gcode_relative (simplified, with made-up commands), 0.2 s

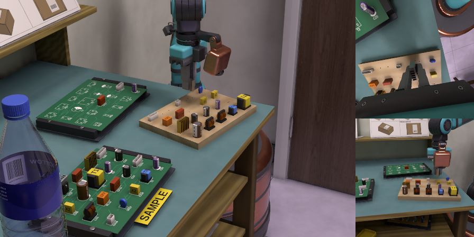R 429 266 909, 0 0 -100, -100 3 0, 15. Camera 1655 1109 1582, -72 -52 -46, -58 82 -2

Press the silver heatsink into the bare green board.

G91 G1 X20.0 Y-20.0 Z7.1 A0.0 B0.1 C-7.1 S0.0
